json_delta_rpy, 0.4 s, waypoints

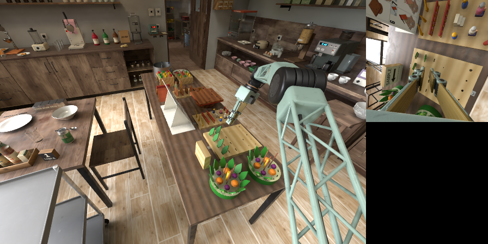R 892 469 124, -40 19 -90, 79 -42 -44, 17. Base. Camera 49 261 788, 62 45 -64, 59 -80 0

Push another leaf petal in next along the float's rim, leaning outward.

{"arm": {"position": {"x": -6.3, "y": 40.0, "z": -24.2}, "rotation": {"roll": 1.7, "pitch": 1.5, "yaw": -6.9}}, "base": {"forward": -0.1, "left": 0.1, "turn_left": 0.0}}
